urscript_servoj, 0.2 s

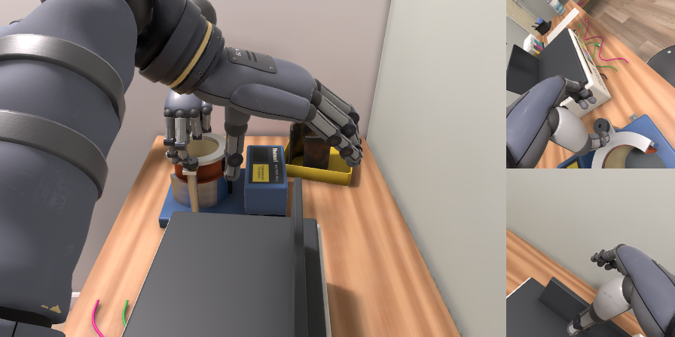R joints 92 25 -62 106 -127 95 -112, 568 -32 316, 22 14 -97, 97 5 23, 96, tips 15 -12 123, 21 106 124, 4 106 125, -13 107 122, -28 104 102. L joints 100 67 -90 109 127 -76 -57, 426 229 185, 0 0 -100, 13 99 0, 50, tips 20 -15 125, 24 -80 126, 5 -80 125, -10 -40 60, -22 -41 53. Torso joints 614. Base. Camera 515 -369 517, 5 84 -54, 100 -5 0
servoj([1.6060, 0.4389, -1.0836, 1.8482, -2.2230, 1.6617, -1.9551]) # right
rq_move(0) # right
set_thumb([0.015, -0.012, 0.123]) # right
set_index([0.021, 0.106, 0.124]) # right
set_middle([0.004, 0.106, 0.125]) # right
set_ring([-0.013, 0.107, 0.122]) # right
set_little([-0.028, 0.104, 0.102]) # right
servoj([1.7443, 1.1771, -1.5744, 1.9083, 2.2160, -1.3255, -0.9953]) # left
rq_move(123) # left
set_thumb([0.020, -0.015, 0.125]) # left
set_index([0.024, -0.080, 0.126]) # left
set_middle([0.005, -0.080, 0.125]) # left
set_ring([-0.010, -0.040, 0.060]) # left
set_little([-0.022, -0.041, 0.053]) # left
set_torso([0.614])
set_base([0.000, 0.000, 0.0000])

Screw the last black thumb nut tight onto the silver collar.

servoj([1.6068, 0.4403, -1.0825, 1.8519, -2.2221, 1.6639, -1.9533]) # right
servoj([1.8252, 1.2636, -1.5424, 2.0816, 2.1463, -1.2370, -0.6403]) # left
rq_move(93) # left
set_thumb([0.016, -0.009, 0.124]) # left
set_index([0.024, -0.085, 0.126]) # left
set_middle([0.005, -0.085, 0.125]) # left
set_ring([-0.010, -0.040, 0.062]) # left
set_little([-0.021, -0.040, 0.056]) # left
set_base([0.000, 0.000, 0.0002])
